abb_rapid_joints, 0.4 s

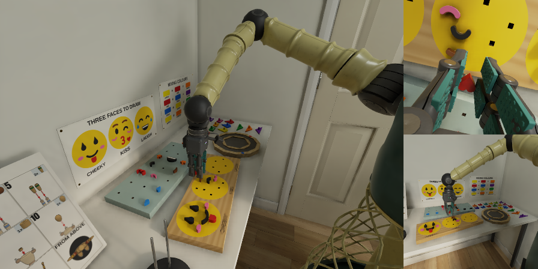R joints 127 48 34 115 -77 -57 -101, 669 -300 87, 1 0 -100, 47 88 1, 21. Torso joints 568. Base. Camera 751 277 510, -15 -89 -43, -99 16 0
MoveAbsJ [127.0,47.7,34.2,114.5,-77.1,-56.8,-100.8], vmax, fine, tool0;
g_MoveTo 20.9;
Set_torso [568.1];
Set_base [0.0,0.0,0.0];

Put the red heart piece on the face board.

MoveAbsJ [130.9,51.2,30.8,126.8,-83.5,-56.1,-93.2], vmax, fine, tool0;
g_MoveTo 12.7;
Set_base [0.1,0.0,0.0];
